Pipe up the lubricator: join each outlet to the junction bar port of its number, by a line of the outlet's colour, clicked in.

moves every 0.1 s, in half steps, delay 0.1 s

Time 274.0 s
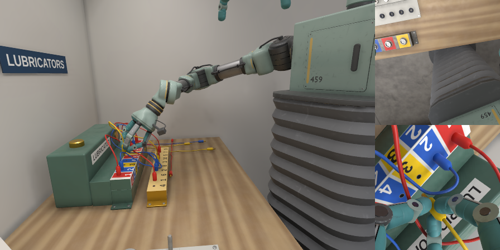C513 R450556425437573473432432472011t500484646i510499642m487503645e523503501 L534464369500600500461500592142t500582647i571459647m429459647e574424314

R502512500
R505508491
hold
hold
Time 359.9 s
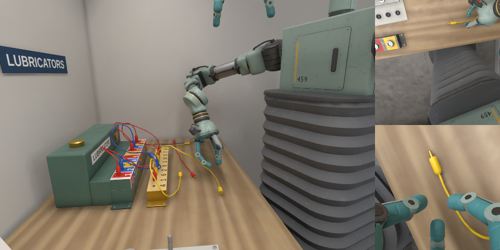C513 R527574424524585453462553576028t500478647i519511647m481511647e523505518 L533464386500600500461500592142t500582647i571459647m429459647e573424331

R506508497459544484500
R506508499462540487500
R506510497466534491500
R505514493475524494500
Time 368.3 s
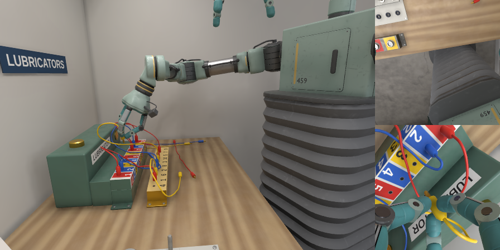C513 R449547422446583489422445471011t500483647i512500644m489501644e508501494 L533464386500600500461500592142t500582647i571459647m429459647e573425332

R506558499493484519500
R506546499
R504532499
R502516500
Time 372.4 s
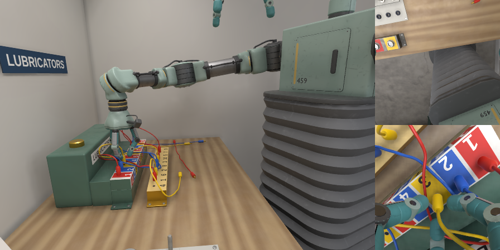C513 R448561421500600500408500461025t500480647i518511646m482510647e503498467 L533464386500600500461500592142t500582647i571459647m429459647e573425332

Ri500502501
Rt500503500i499500501m503499500
Rt500506500i496497500m505498500
R502494498i496497500m505498500
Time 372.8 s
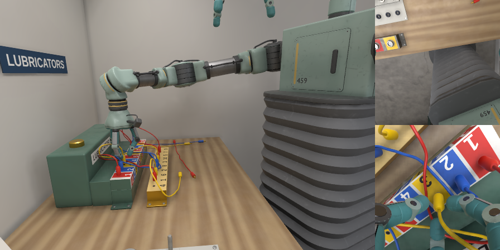C513 R448561421500600500408500461022t500481647i516510647m483510647e503498466 L533464387500600500461500592142t500582647i571459647m429459647e573424332

Rt500506500i495497500m505497500
Rt500506500i496498500m505497500
Rt500506500i495498500m505497500
Rt500506500i495498500m505497500
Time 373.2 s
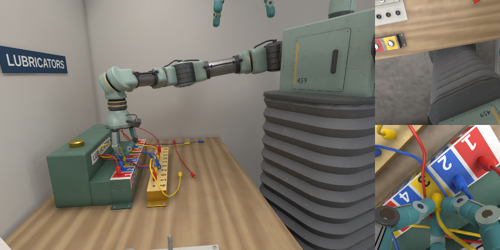C513 R448561421500600500408500461007t500490647i511506647m490506647e503498466 L533464386500600500461500592142t500582647i571459647m429459647e573425332

Rt500500499i495498500m505497500
Rt500505497i495497497m505497497
R504500499t500509496i491495495m509494495
R506502499
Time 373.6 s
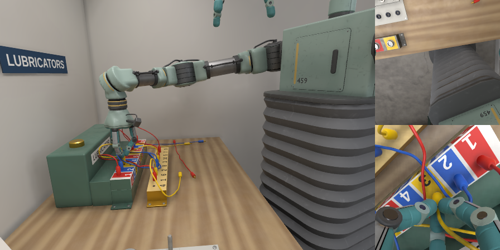C513 R448561421500600500408500462002t500492646i509504647m492505647e503498466 L533464386500600500461500592142t500582647i571459647m429459647e573425332

R506508499t500507497m508495495
R506516501
R506524501
R504532501
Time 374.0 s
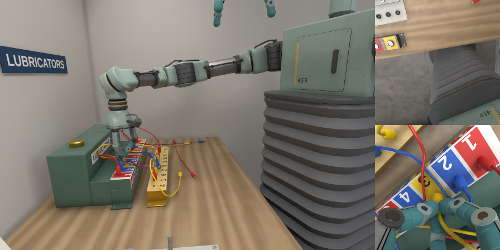C513 R448561421499600500408499462002t500493646i508505647m492505647e503498466 L534464386500600500461500592142t500582647i571459647m429459647e573425332

R504536501
R502538502
R504534501
hold
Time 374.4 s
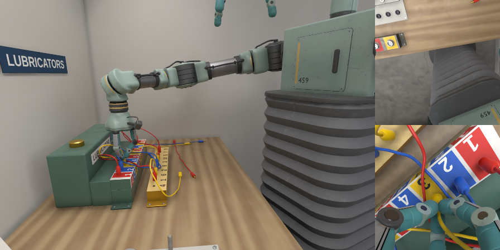C513 R448563421499600499408499462002t500492646i508505647m492505647e503499465 L534464386500600500461500592142t500582647i571459647m429459647e573425332

R502522502
R502510502
R502502502
R504496501
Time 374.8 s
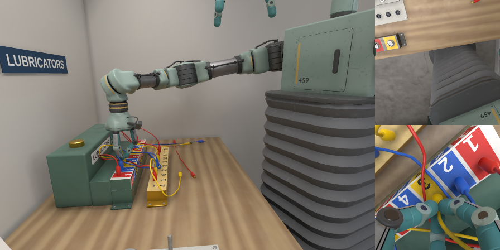C513 R448562421499600500408499462002t500492646i509504647m492505647e503499465 L533464386500600500461500592142t500582647i571459647m429459647e573425332

R504496501
R504496501
hold
hold
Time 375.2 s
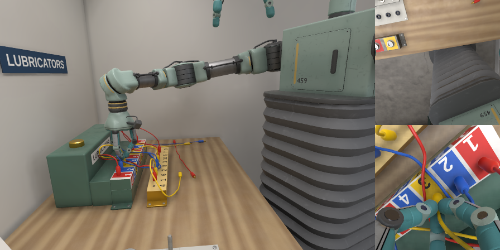C513 R448562421500600500408500461002t500492646i509504647m492505647e503499466 L533464386500600500461500592142t500582647i571459647m429459647e573425332

hold
hold
Re499490490
Re497476490
Re494468487
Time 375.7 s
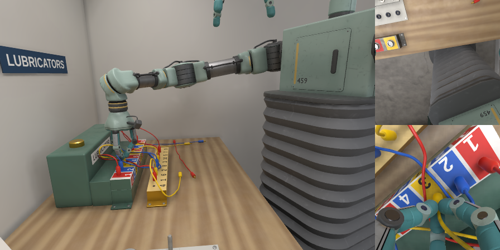C513 R448562421500600500408500462002t500492646i509504647m492505647e503498466 L533464386500600500461500592142t500582647i571459647m429459647e573425332

Re496466486
Re495468482
Re498468484
Re497468480
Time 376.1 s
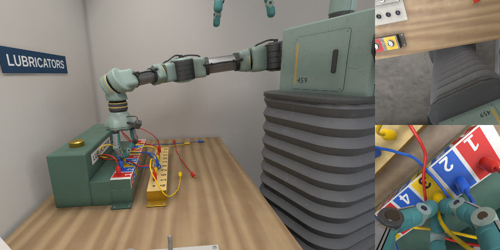C513 R448562421500600500408500462002t500492646i509505647m492505647e502492466 L533464386500600500461500592142t500582647i571459647m429459647e573424332

Re497472478
hold
Re499486482
hold
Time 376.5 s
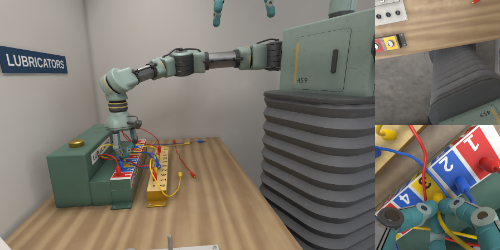C513 R448562421500600500408500462002t500492647i509504647m492505647e502486465 L533464386500600500461500592142t500582647i571459647m429459647e573424332

hold
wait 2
Rt500506498i493496496m507496496
Rt500499499i499500498m501499498
Rt500490499i506504499m493504499
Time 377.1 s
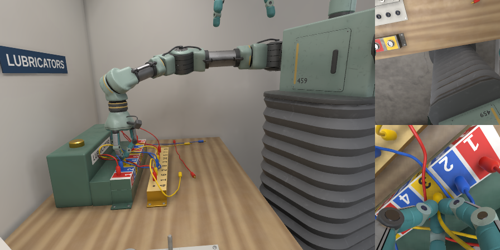C513 R448562421500600500408500462002t500492647i509504647m492505647e502485464 L533464386500600500461500592142t500582647i571459647m429459647e573425332

Rt500486500i510506500m489506500
Rt500488501i510507501m489506501
Ri509506501m493504501
Rt500498500i507505500
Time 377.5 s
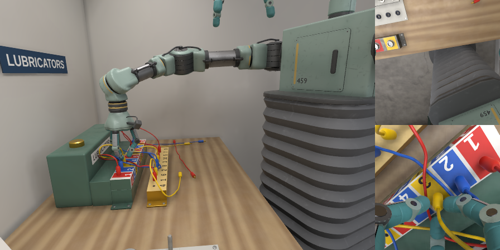C513 R448562421500600500408500462022t500480647i516509646m483510646e502485464 L533464386500600500461500592142t500582647i571459647m429459647e573425332

hold
R504494497i505504501
R504492497
R504484497
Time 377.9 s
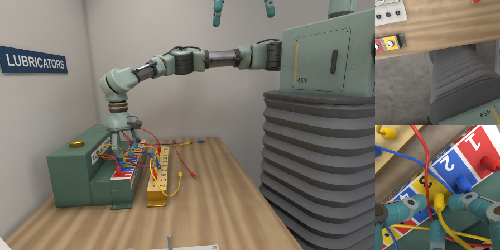C513 R448562422500600500408500462029t500478647i520511646m480511647e502485464 L533464386500600500461500592142t500582647i571459647m429459647e573425332

R504464497500498500500
R506436497502494498500i503503502
R508404497505482491500
R520384497510470484500i499501501
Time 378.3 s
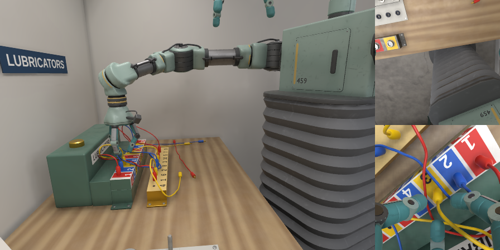C513 R448554421501600501409502458031t500478647i523514647m480511647e502481464 L533464386500600500461500592142t500582647i571459647m429459647e573425332

R542372496513456480500i497498499
R570384496515446478500
R600416496517442479500i497498499
R623454496519440481500
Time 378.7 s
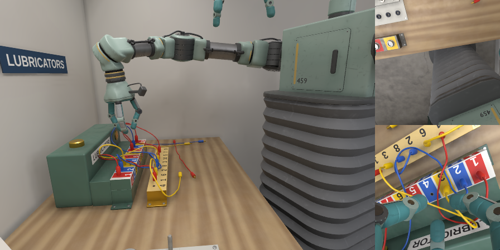C513 R457535420512599510425516435029t500478647i520512647m480511647e503470462 L533464386500600500461500592142t500582647i571459647m429459647e573425332

R633486495520440483500i499499500
R633508497522440485500
R629524496524440484500
R621540497526440486500
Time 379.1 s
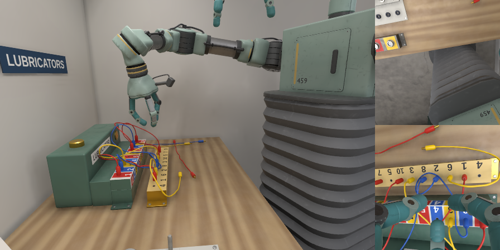C513 R479535420514595527454530416029t500478647i519511647m480511647e503466465 L533464386500600500461500592142t500582647i571459647m429459647e573425332

R607558499531442488500
R591578503535446489500
R570594506537448493500
R552606509542450494500
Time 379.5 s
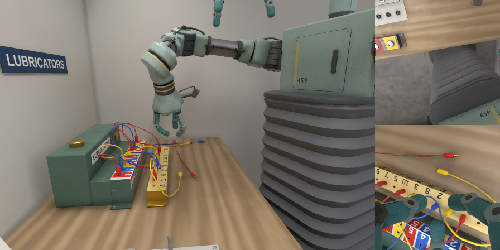C513 R493544420509589545482546413029t500478647i519511647m480511647e503468460 L533464386500600500461500592142t500582647i571459647m429459647e573425332

R534614511542452498500
R522616513542456500500
R512610512541462504500
R506600511533468505500
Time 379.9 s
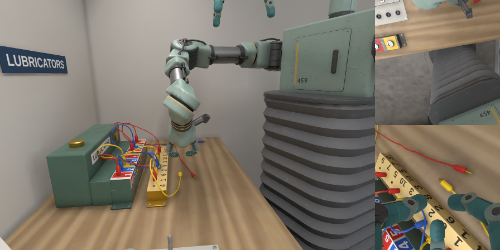C513 R498566423494573569508569428029t500478647i519511647m480511647e505485442 L533464386500600500461500592142t500582647i571459647m429459647e573425332

R504582512523478505500
R501560510513488504500
R501534508506494501500
hold
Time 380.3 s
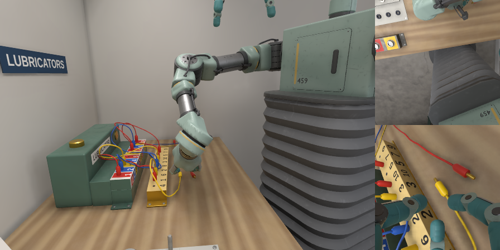C513 R498577424485564575513577437029t500478647i519511647m480511647e507496435 L533464386500600500461500592142t500582647i571459647m429459647e573425332

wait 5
R502496502
hold
hold
R498504516500494502500t500501500i499499500m502499500
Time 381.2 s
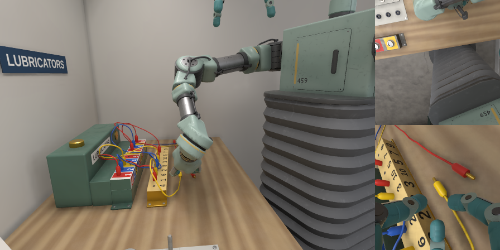C513 R498578425485564575514577437029t500478647i519511647m480511647e507496435 L533464386500600500461500592142t500582647i571459647m429459647e573425332

R495512533500486502500t500508497i490494495m510494495
R489524552500478502500t500502500i498499500m502499500e488528554
R489532560500472500500t500508497i490494495m510494495
R488538554500478500500t500498501i503502502m497502502
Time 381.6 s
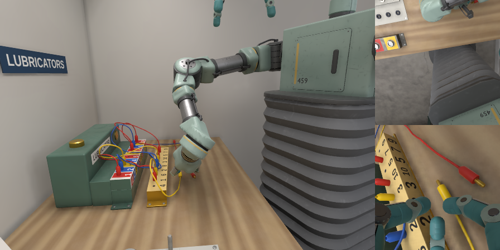C513 R496581431477564573519577439016t500483645i513508645m486508645e506499442 L533464386500600500461500592142t500582647i571459647m429459647e573425332

R492540540500484500500t500498501
R495536521t500496502
R499528510
R501516504
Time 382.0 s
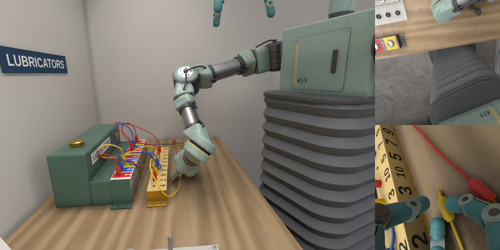C513 R495588437472564572524577441022t500481646i516509646m484509646e506504447 L533464386500600500461500592142t500582647i571459647m429459647e573425332

hold
hold
hold
Ri501503501m499503501
hold
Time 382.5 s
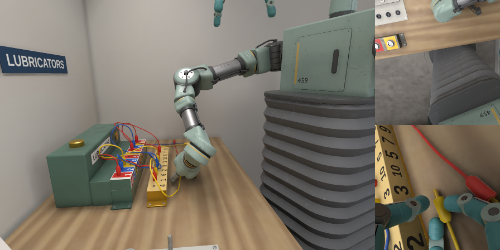C513 R495589437471564572524577441021t500481646i516508646m484508646e506506448 L534464386500600500461500592142t500582647i571459647m429459647e573425332

Rt500502500i488495499m512495499
Ri483492492m517492492
Ri485493492m515493492
Ri487497492m513497493
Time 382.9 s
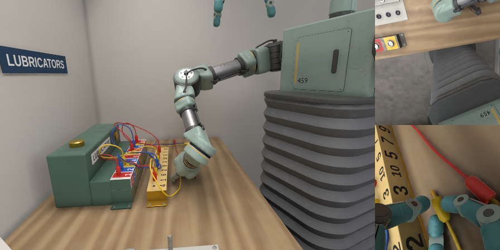C513 R495589437472564572524577441014t500482647i513504646m487505646e506506448 L533464386500600500461500592142t500582647i571459647m429459647e573425332

Ri488502495m511500495
hold
Rm511499495
Rm512497494
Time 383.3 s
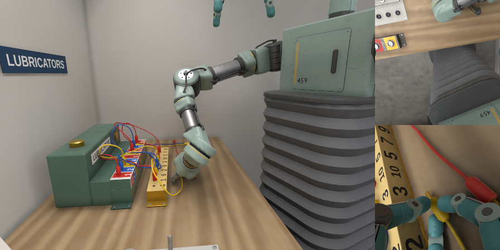C513 R495589437472564572524577441013t500483647i512502645m488505645e506506448 L533464386500600500461500592142t500582647i571459647m429459647e573425332

hold
hold
Ri486497494m513495495
Ri480493487m519491487
hold
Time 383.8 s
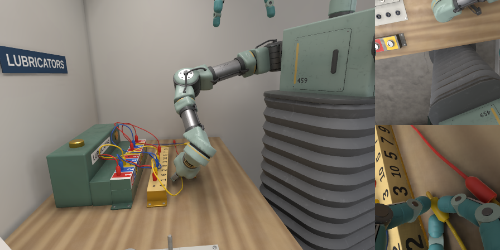C513 R495589437472564572524577441013t500483647i512502645m488505645e506506448 L533464386500600500461500592142t500582647i571459647m429459647e573425332

Ri481497489m519493488
Ri482501491m517495490
Rt500502500
Rt500503500
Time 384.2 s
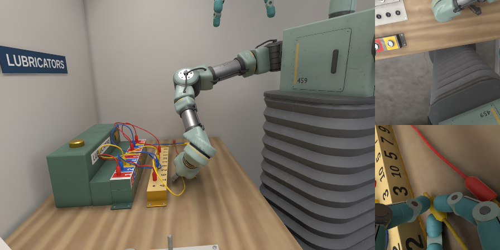C513 R495589437472564572524577441012t500482647i512497643m489502644e506506448 L533464386500600500461500592142t500582647i571459647m429459647e573425332

hold
hold
hold
R502488500
R502480500
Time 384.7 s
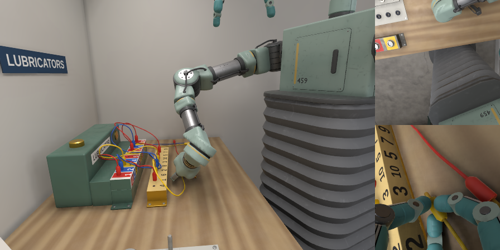C513 R495589437472564572524577441011t500483647i512498643m489503644e506506448 L533464386500600500461500592142t500582647i571459647m429459647e573425332

R502464500
R504454499
R504446499
R502446500
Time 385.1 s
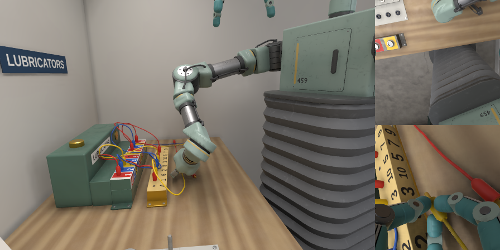C513 R495585437472564572524577441011t500483647i512498643m489503644e505502448 L533464386500600500461500592142t500582647i571459647m429459647e573425332

R502460500
hold
hold
R502496500
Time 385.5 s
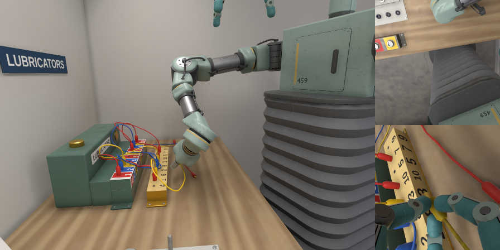C513 R495578437472564572524577441011t500483647i512498643m489503644e504496448 L533464386500600500461500592142t500582647i571459647m429459647e573425332

hold
R500492500
R494474503498500500500
R488454504496504499500e493472521
R481436507483512494500
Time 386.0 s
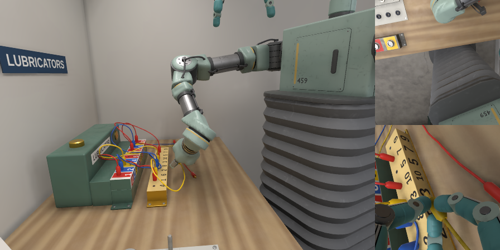C513 R494575437472564571523576440011t500483647i512498643m489503644e503493449 L533464386500600500461500592142t500582647i571459647m429459647e573425332

R477430507472520490500
R475426510458528488500
R475428510454534486500
R475428510450538489500
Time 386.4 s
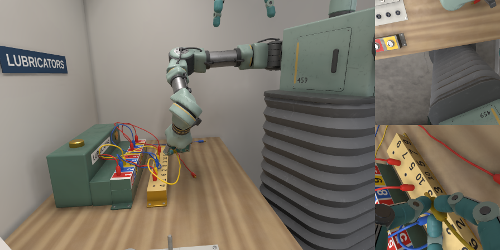C513 R490565438483577562519564426011t500483647i512498643m489503644e502486460 L533464386500600500461500592142t500582647i571459647m429459647e573424332

R475430510450542491500
R475430510451544495500
R477430509453546499500
R475430510458548502500
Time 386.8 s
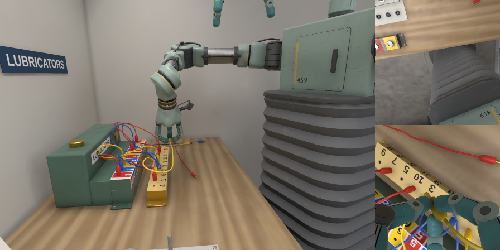C513 R486553439500593536498536407011t500483647i512498643m489503644e504478483 L533464386500600500461500592142t500582647i571459647m429459647e573424332

R473430510462552503500
R469430511467554507500
R465430511471558508500
R461434512477560509500
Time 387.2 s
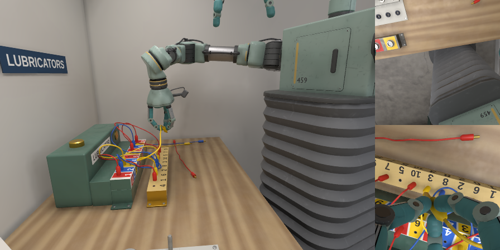C513 R481543441504599517472517406011t500483647i512498643m489503644e507474493 L533464386500600500461500592142t500582647i571459647m429459647e573424332

R457436512481562511500
R453440513487562510500
R447444514491564509500
R439452515493564509500
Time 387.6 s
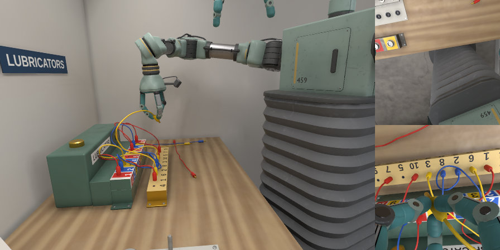C513 R472532443502600504435504424011t500483647i512498643m489503644e510468499 L533464386500600500461500592142t500582647i571459647m429459647e573424332

R436462515493564509500
R432474516494562513500
R430486516492562515500
R432502516493562521500
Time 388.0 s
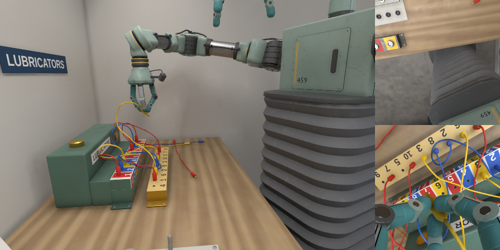C513 R460527446496600500412497453011t500483647i512498643m489503644e510466498 L533464386500600500461500592142t500582647i571459647m429459647e573424332

R438518515492560525500
R451538513492556531500
R463554511493552537500
R479566507496550543500
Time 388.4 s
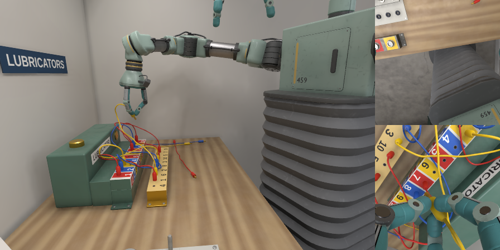C513 R450533449480598500403480486011t500483647i512498643m489503644e510469500 L533464386500600500461500592142t500582647i571459647m429459647e573424332

R488568504498548545500
R498568500501542546500
R502564498503538546500
R504560497504532542500
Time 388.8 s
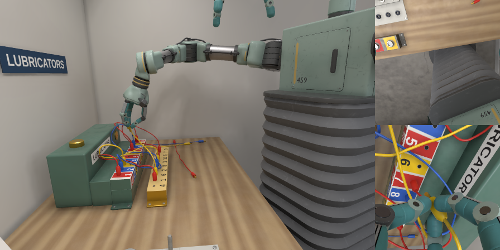C513 R447545450456590509411456510011t500483647i512498643m489503644e510474502 L533464386500600500461500592142t500582647i571459647m429459647e573424332

R506554497505528538500
R506550497507522531500
R506548497506516525500
R504538497
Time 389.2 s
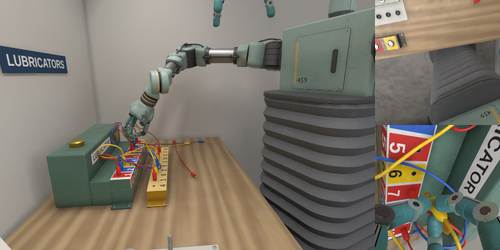C513 R447553450443580519422440519011t500483647i512498643m489503644e509478498 L533464386500600500461500592142t500582647i571459647m429459647e573424332

R504530499501504508500
R504516501
hold
hold
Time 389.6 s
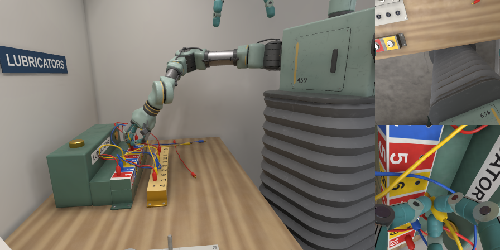C513 R447558450440577521426436521011t500483647i512498643m489503644e507482496 L533464386500600500461500592142t500582647i571459647m429459647e573424332

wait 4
R504496497
hold
hold
R505502495
R509508493500500498500
R511514490
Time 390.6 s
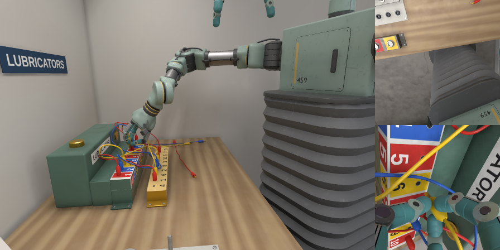C513 R447558450440577521426436521011t500483647i512498643m489503644e507483496 L533464386500600500461500592142t500582647i571459647m429459647e573424332

R511514492
R506514497
R502512502
R499510504
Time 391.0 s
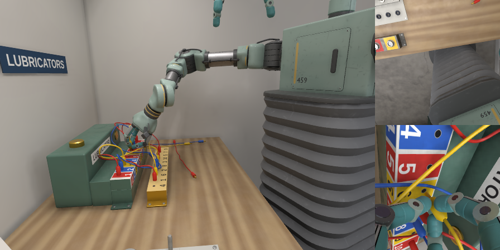C513 R448561448440578521425437521011t500483647i512498643m489503644e507484495 L533464386500600500461500592142t500582647i571459647m429459647e573424332

R499506504
R500504502
R502504500
hold
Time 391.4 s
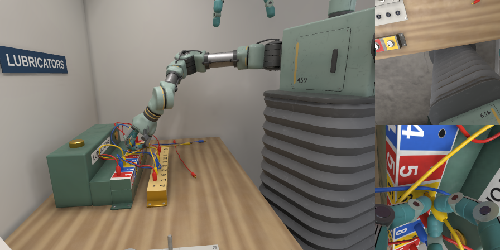C513 R448563449440577521425437521011t500483647i512498643m489503644e507485495 L533464386500600500461500592142t500582647i571459647m429459647e573424332

hold
R504498499
hold
hold
R502500500499500494500
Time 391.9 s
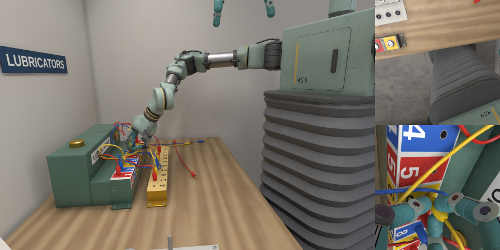C513 R448564449440577521425437521011t500483647i512498643m489503644e507486495 L533464386500600500461500592142t500582647i571459647m429459647e573424332

R502504500499500492500
R502506500497500492500
R504510501
R506512501
